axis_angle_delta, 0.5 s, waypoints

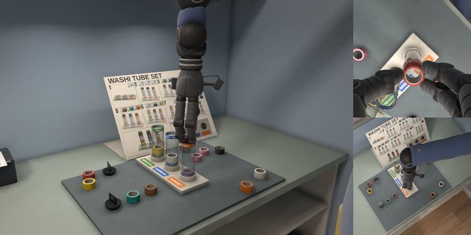R 752 -95 157, 0 0 -100, -73 68 0, 24, tips 0 -24 176, 15 23 178, -15 23 178. Base. Camera 80 304 442, 84 -45 -29, -47 -88 1

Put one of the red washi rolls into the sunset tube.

position: 0.0 0.0 -0.1; gripper: 3.8; thumb: 0.0 -0.8 0.0; index: 0.0 0.8 0.0; middle: 0.0 0.8 0.0
base: 0.0 0.0 0.0
